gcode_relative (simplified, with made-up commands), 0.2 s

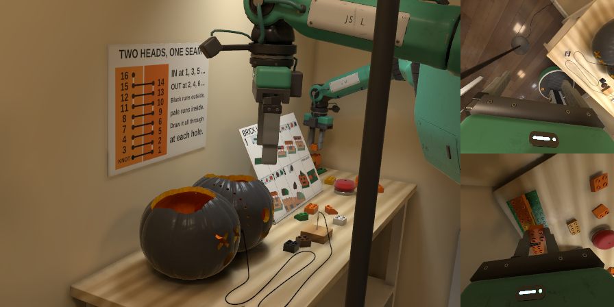R 256 -903 879, 2 1 -100, -71 71 0, 30. L 567 417 1164, 0 0 -100, 0 -100 0, 110. Base. Camera 636 1219 1345, -2 -97 -24, -100 1 5

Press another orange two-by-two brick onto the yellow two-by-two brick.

T1 G91 G1 X12.5 Y-10.0 Z-5.0 A-0.3 B0.2 C7.8 S20.8
